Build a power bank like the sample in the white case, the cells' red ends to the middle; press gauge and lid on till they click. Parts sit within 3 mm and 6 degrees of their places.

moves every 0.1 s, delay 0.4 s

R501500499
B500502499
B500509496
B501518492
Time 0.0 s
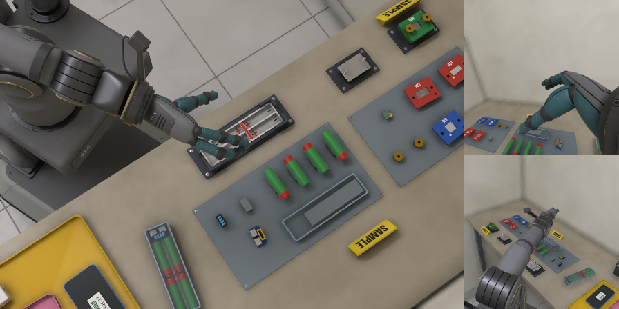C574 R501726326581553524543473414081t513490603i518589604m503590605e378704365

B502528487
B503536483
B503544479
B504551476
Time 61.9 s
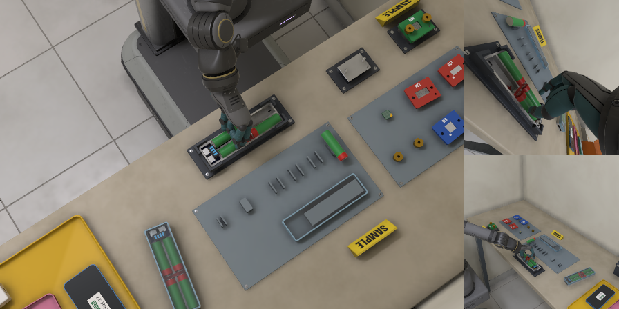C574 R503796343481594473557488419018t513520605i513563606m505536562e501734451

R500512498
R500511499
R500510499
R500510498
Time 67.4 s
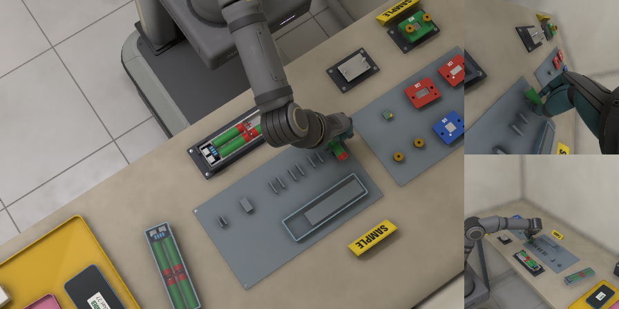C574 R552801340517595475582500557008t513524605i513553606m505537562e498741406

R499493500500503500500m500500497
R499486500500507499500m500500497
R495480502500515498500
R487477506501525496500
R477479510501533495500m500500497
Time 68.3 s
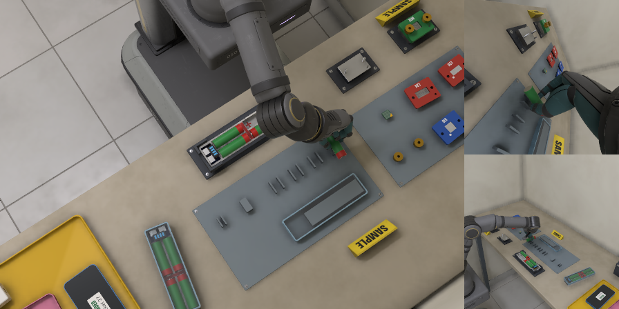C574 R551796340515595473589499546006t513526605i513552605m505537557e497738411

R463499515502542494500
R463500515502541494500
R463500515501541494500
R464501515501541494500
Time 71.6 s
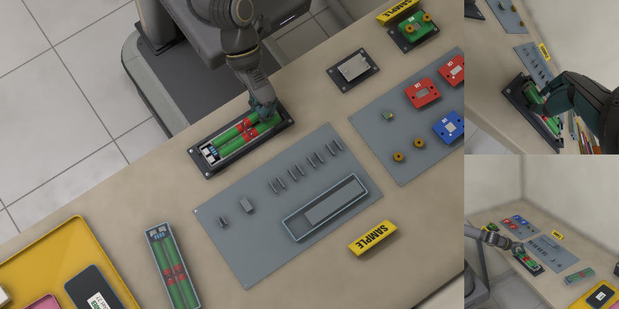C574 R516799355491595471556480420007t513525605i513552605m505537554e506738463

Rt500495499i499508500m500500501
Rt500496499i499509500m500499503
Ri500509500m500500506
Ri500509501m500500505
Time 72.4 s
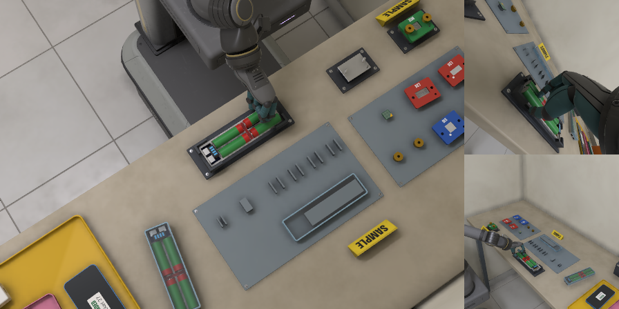C574 R516799355491595470556480420014t512519604i513555604m505536558e506738463

R509491490505499506500i499509502
R511494487505499507500i500505501
R511497486505499506500i500496500
R508501490503500504500i500494499
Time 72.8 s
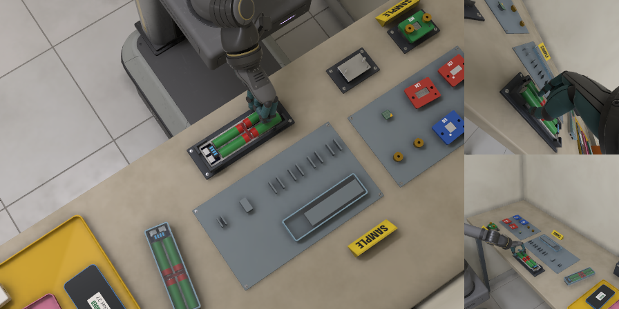C574 R516798355490595472556482419016t512519604i513558605m505536561e507738463

R505505494i500494499
R502508497
R501511498t501502501
R500511499
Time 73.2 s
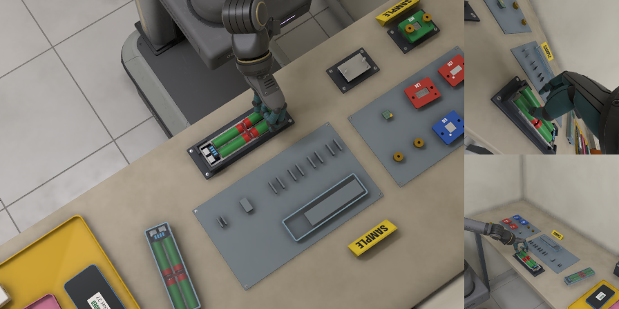C574 R519796351483596477558491419019t512519604i512564606m505536562e510737459

R500511498t502503500
Rt502506500
R500506498t503507499
R500503498t504508499
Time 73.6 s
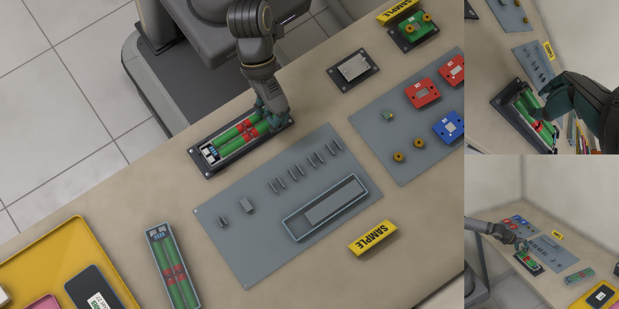C574 R520797351482596478558492419019t511516605i512560605m505536562e510737457

R500498498t505509499
R500492498t505510499
R501487498t505510499e505502503
R501487498t504510499
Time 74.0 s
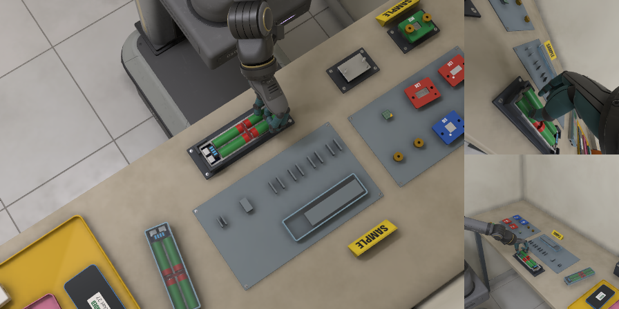C574 R520798351481596478558493419020t510515605i512560605m505536562e510737457

Rt501502500
Rt498497500
Rt497495501
hold
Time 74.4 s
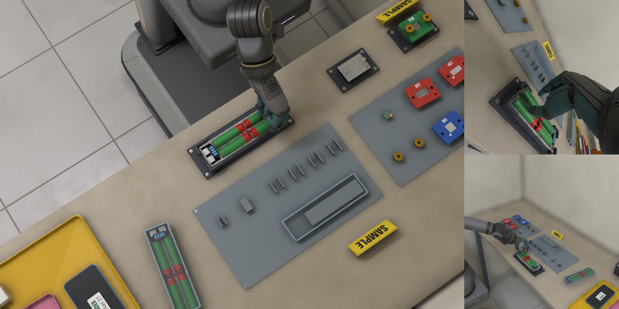C574 R520795351482596478558492419012t515524604i512560605m505536562e511737458

hold
R505496493t500494500i500505500
R511492485501500501500t500489500i500510500
R521492471501500502500t500484500i500515500
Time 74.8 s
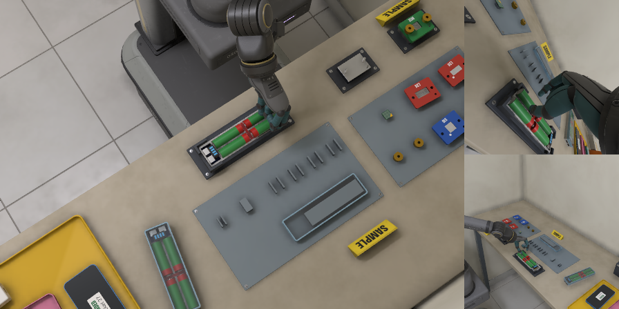C574 R520795350482596477558492419015t513521605i512560605m505536562e511737458

R529496461501501503500
R529499461501501503500
R526501466
R522501472500500502500
R520502474500500502500e489497467
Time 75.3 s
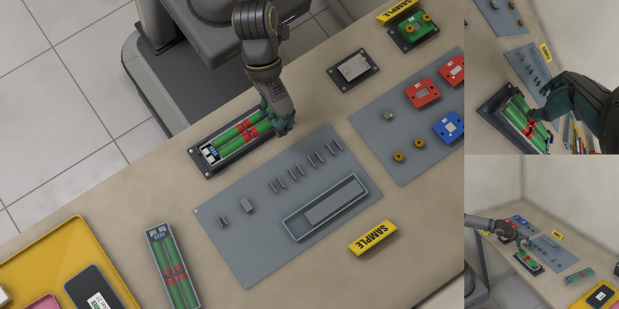C574 R523793346481596478558493419033t512508605i512571605m505536562e511735450

R519500475e492499469
R519499475
R519499476500500501500
R519501476
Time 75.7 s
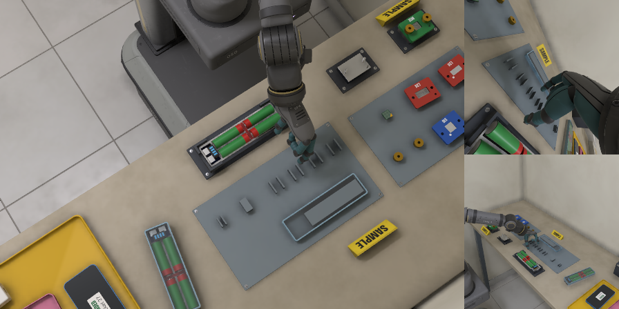C574 R531793336478595480557496418040t512503605i512575605m505536562e509734441

R519503475500500502500
R520504473
R524504467501501502500
R525506465501501502500
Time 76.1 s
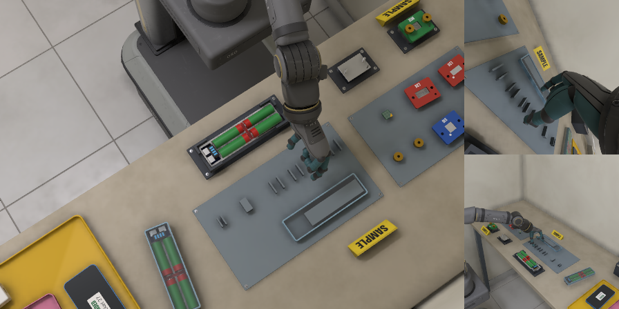C574 R537792328476595480557497418040t512503605i512575605m505536562e512735431

R522509467501501502500
R516511475e524522477
R509508485
hold
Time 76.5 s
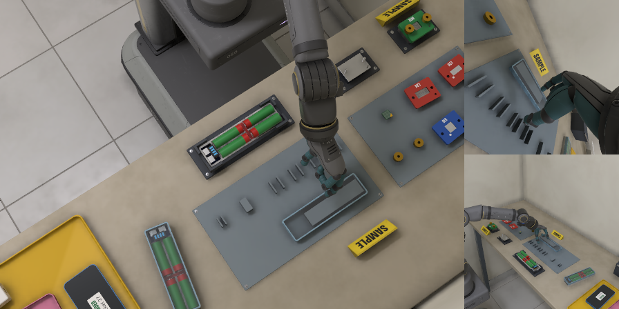C574 R544793319474594480556499417040t512503605i512575605m505536562e524741423

hold
hold
hold
R496507498
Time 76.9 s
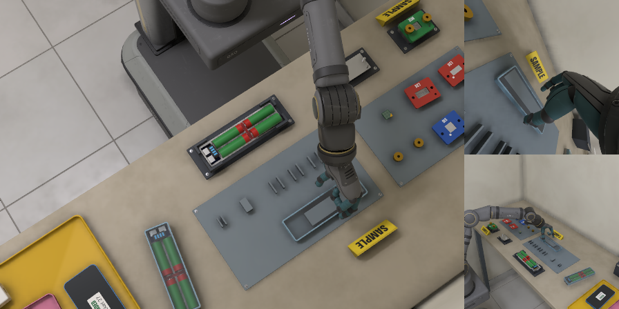C574 R549796311472594481556500417040t512503605i512575605m505536562e530746417

R494515497
R492519496e504504496
R492518496e505505497
R494513497
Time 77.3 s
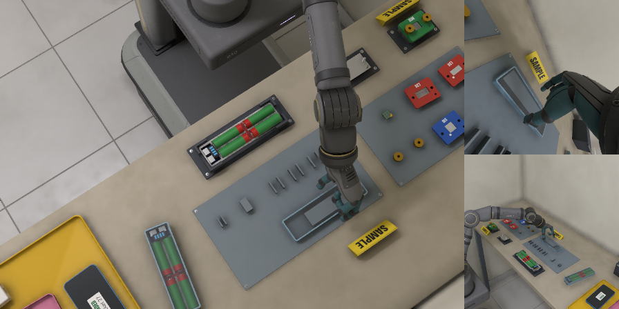C574 R550796311472594481556500417040t512503605i512575605m505536562e530746417

hold
hold
hold
hold
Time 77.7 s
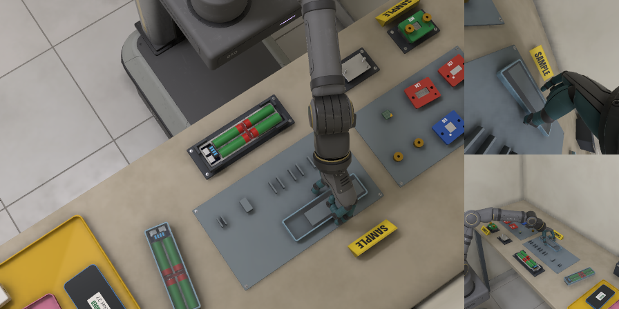C574 R547802310472594481556500417040t512503605i512575605m505536562e531747416

Rt500501500i500497500
Rt500503500i500495500
hold
Rt500503500i500495500
Rt500503500i500495500
Ri500495500
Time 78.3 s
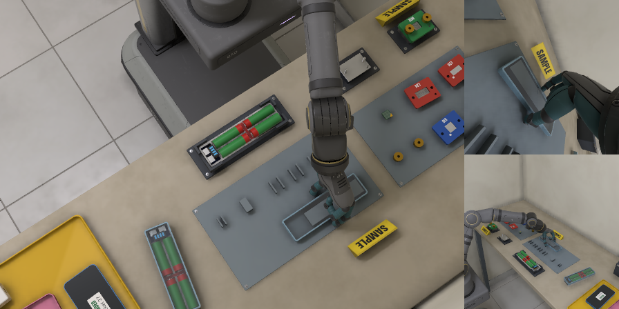C574 R547803310472594481556500417039t513503605i512574605m505536562e531748416

Rt500503500i500495500
Rt500503500i500495500
Rt500499500i500499500
Rt501503500i501496500
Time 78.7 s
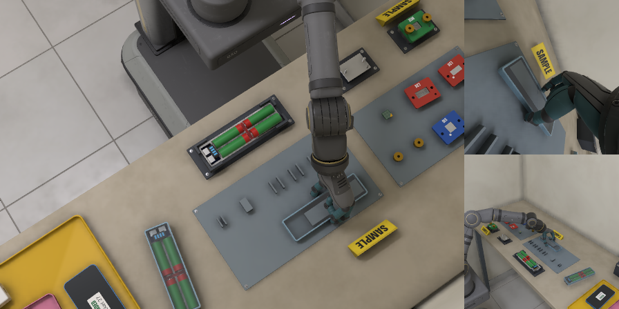C574 R547803310472594481556500417032t512507605i512567605m505536562e531748416

Rt501508500i501493499m500500498
Ri501492499m500500497
Rt500509499i500492499
R500498500t500509499i501492499m500500497
R500496500m500500497
R500489500
R498481501501499501500m500500497
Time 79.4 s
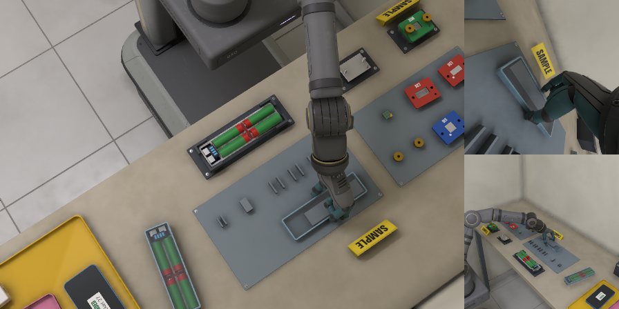C574 R547803310472594481556500417029t513508605i513564605m505536560e531748416

R492473506
R483470514502500501500
R470474527502500501500m500501498
R459483538503501502500
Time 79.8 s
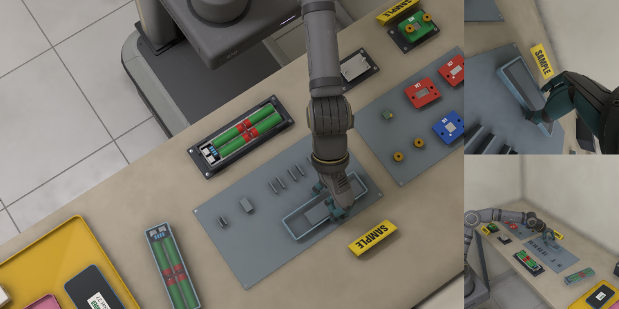C574 R547801310472594481556500417029t513509605i513564605m505536557e531748416

R452491544
R450497545503500502500
R452501543503500502500e459480537
R454504541504500502500e475489536
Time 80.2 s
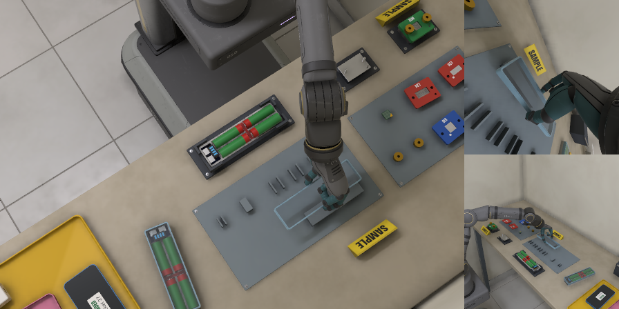C574 R541793315471594482556502417029t513509605i513564605m505537554e528744419

R456504540504500502500e491496536
R457502540
R459502539503501501500
R467508531
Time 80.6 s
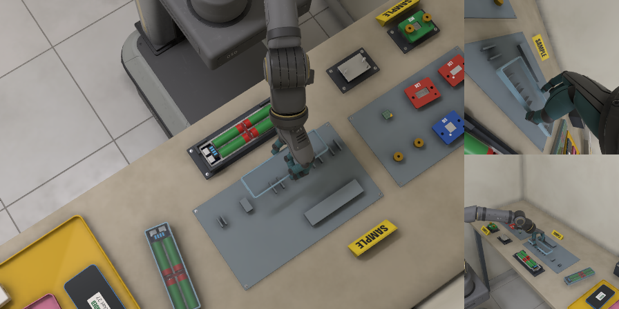C574 R526791329469594484556505417029t513509605i513564605m505537553e515736432

R477514521
R487514511501500501500
hold
hold
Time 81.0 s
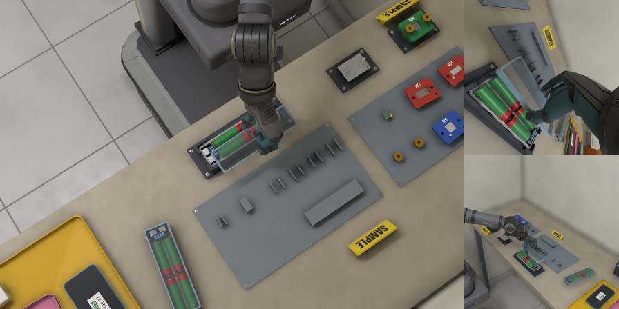C574 R512793341468594488556508418029t513509605i513564605m505537553e513735443

hold
hold
R500502499501501500500
R501504499t501508500m500501499
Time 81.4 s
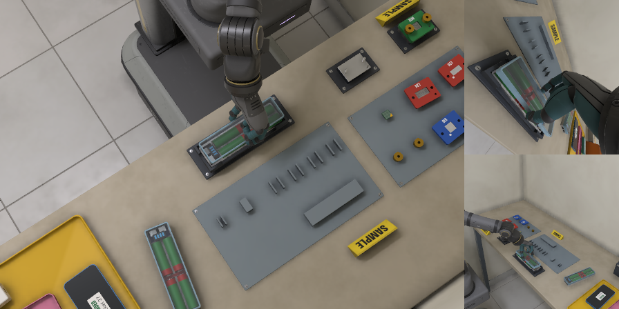C574 R508796345467594488556510418029t513509605i513564605m505537553e514735447

R501505499
R501506499
R500505499
R500504499499500499500
R500503499497500498500
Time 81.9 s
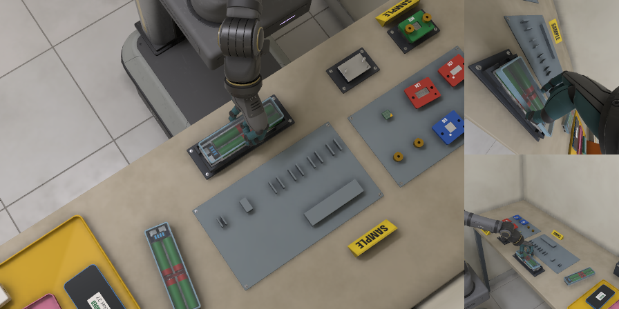C574 R508797345467594489555510417030t513509605i513564605m505538553e514735447

R499503499495500497500
R499503500494500496500
R499503501494500496500
R499502501495500497500
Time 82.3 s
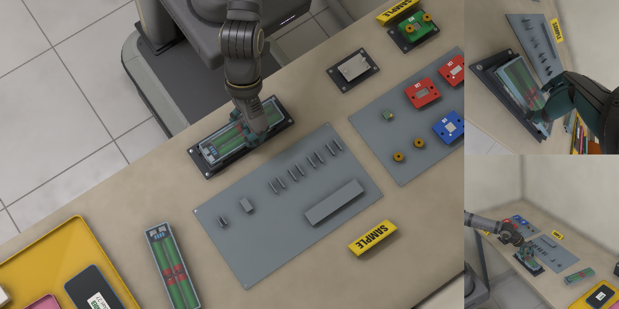C574 R508799345467594489555509417030t513509605i513564605m505538553e513735447

R500501500497500498500
hold
hold
hold
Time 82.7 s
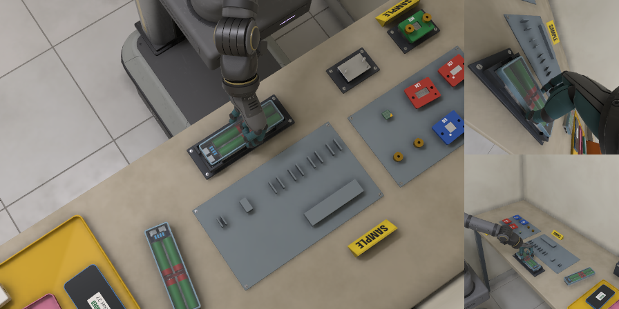C574 R508800345471594482555501417030t513509605i513564605m505538553e512735449

Rt501506499i500494499
Rt500502500i500498500
Rt500499500i500501500
Rt500499500i500501500
Rt500498500i500502500
Rt500498500i500503500
Rt500495500i500507500m500499501
Ri500508500m500499505
Rt500499500m500498506
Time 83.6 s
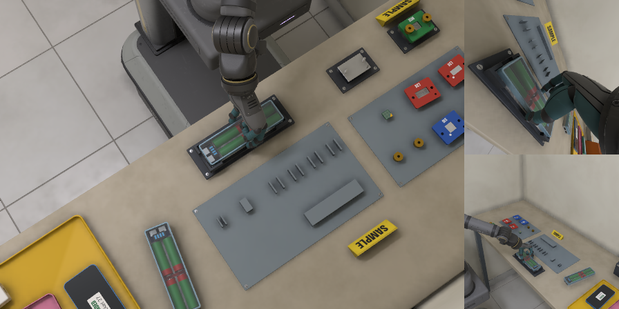C574 R508800345472594481555500417032t512507605i513565605m505538553e512735449

Rm500499506
R499499499m500500505
R499496500500500498500m500500504
R499491499500499496500
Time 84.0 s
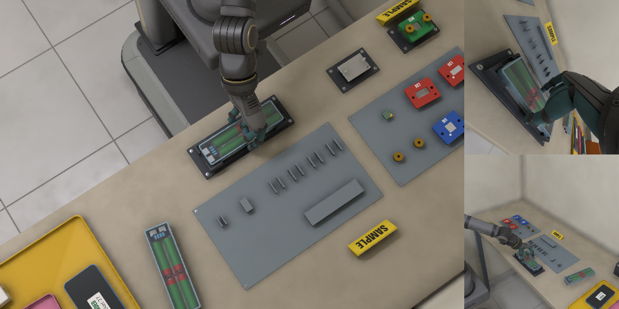C574 R508800345472594481555500417038t512504605i513571606m505537554e512735449

R500488498500499491500
R501486495500498487500
R504489490500497484500
R508492485499497483500
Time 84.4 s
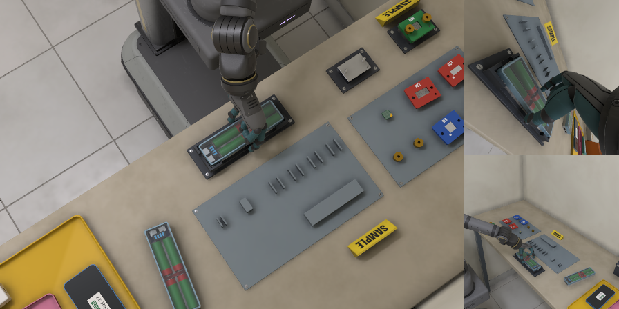C574 R508799345472594481555500417039t512504605i513574605m505537561e512735449

R509497483499497484500
R509499484499498487500
R506502489500499491500
R504504494
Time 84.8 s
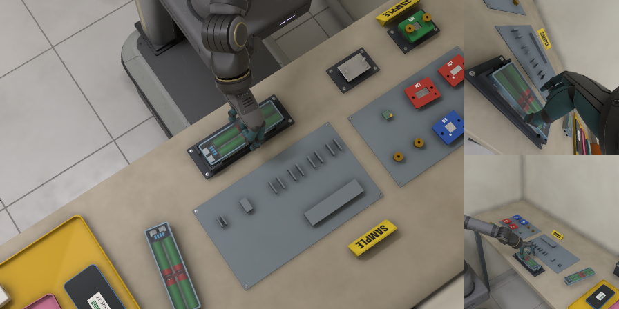C574 R509796344484597481557493418039t512504605i513574605m505536562e509734448

R502506497t501501500
R501510498t501503500
R501512499t502504500
R500514499
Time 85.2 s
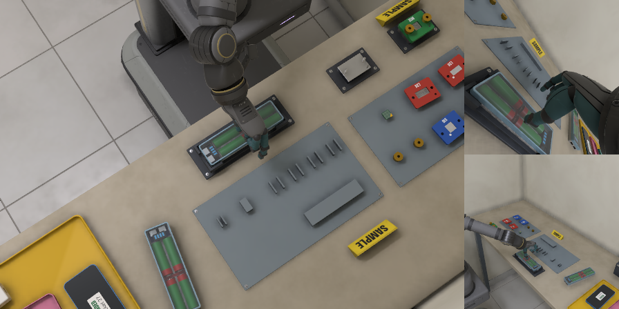C574 R512795339500598480557484419040t512503605i513574605m505536562e503733443

R500514498t503505501
R501514498499499499500t504505501
hold
R501512498t504505501
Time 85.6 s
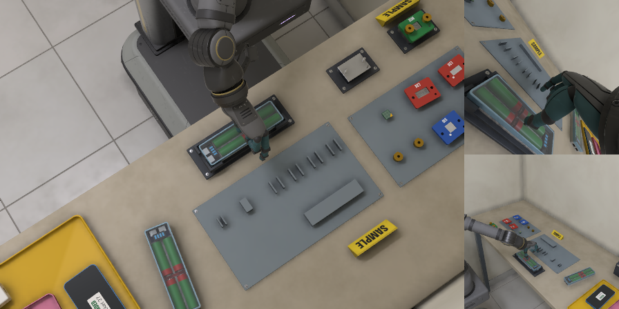C574 R512795339500598481557484419041t511502604i513574605m505536562e503733442

R501507498t504505501
R501501497t505506502
R501494497
R502489498t505506501
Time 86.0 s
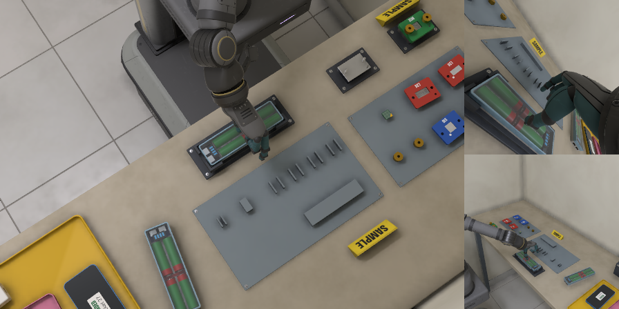C574 R512796339499598482557486419040t511503604i513574605m505536562e503733442

R502488499
Rt499499500
Rt497496500
hold
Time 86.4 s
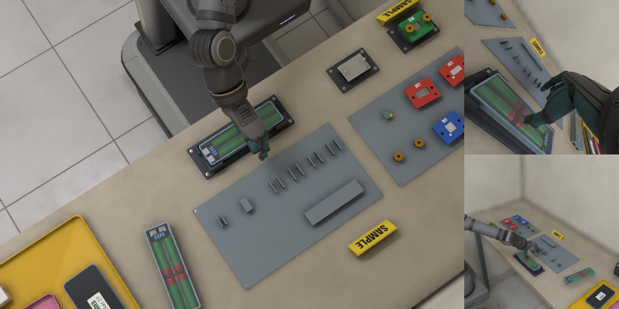C574 R512795339500598482557485419039t513503605i513574605m505536562e503733442

Rt498498499
Rt499499499
R499491500500501502500t499493500i500506500e507501503
R497475500499501507500t500493500
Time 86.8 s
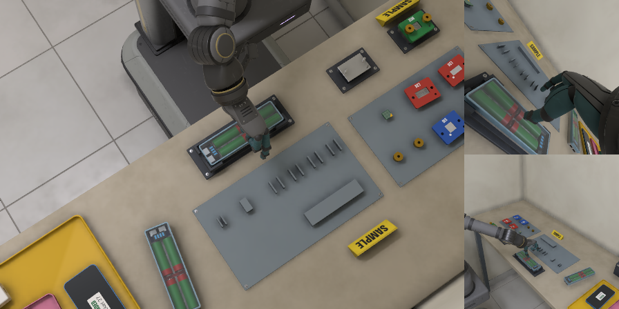C574 R512792339501598480557483420037t514506605i513574605m505536562e503733443

R491461503499501512500
R482454507499502516500
R476457510499502516500
R473464511499502515500
R478475509500501511500
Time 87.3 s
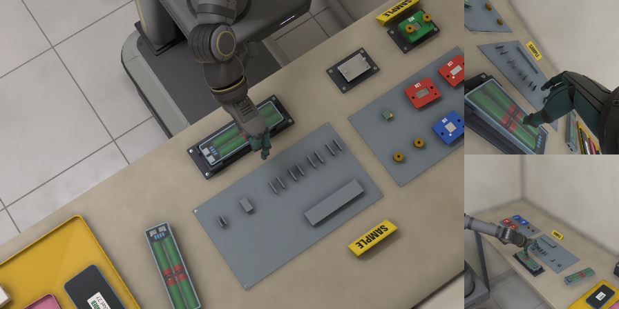C574 R512788339497598480557485419046t513499605i513579606m505536562e506733445

hold
R494494502
hold
hold
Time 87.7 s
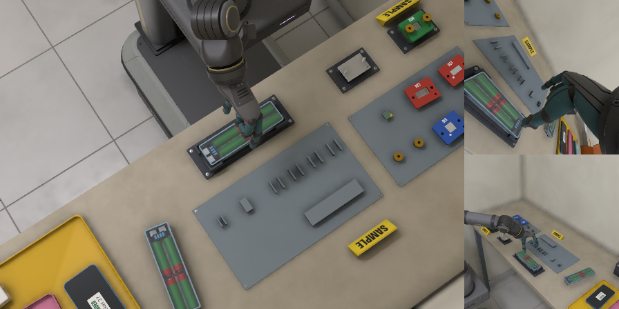C574 R505776341483596478558492419048t513498605i513580606m505536562e509734448

hold
hold
hold
hold
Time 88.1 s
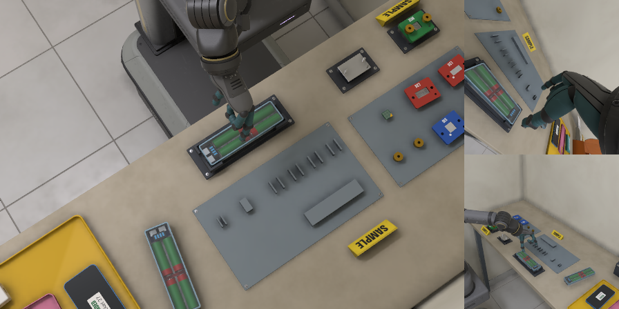C574 R502773343477595479558496418048t513498605i513580606m505536562e510735449

hold
hold
hold
hold
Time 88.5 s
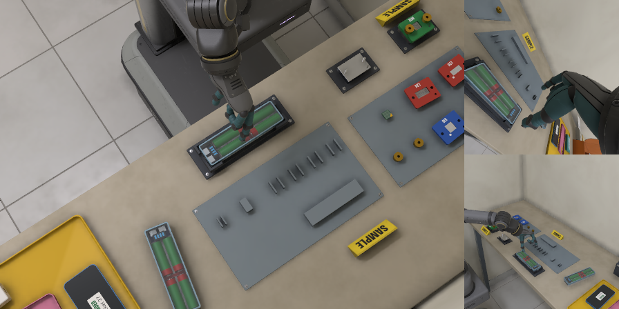C574 R502773343477595479558496418048t513498605i513580606m505536562e510735449

hold
hold
hold
hold
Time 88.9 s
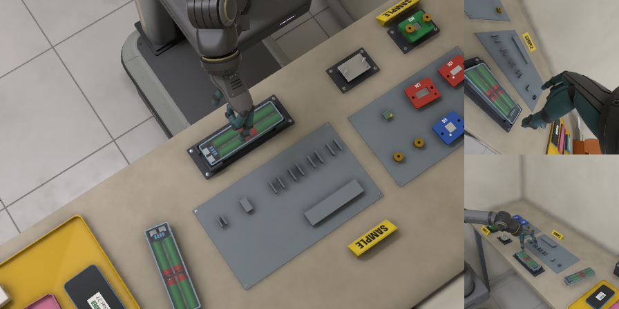C574 R502773343477595479558496418048t513498605i513580606m505536562e510735449

done
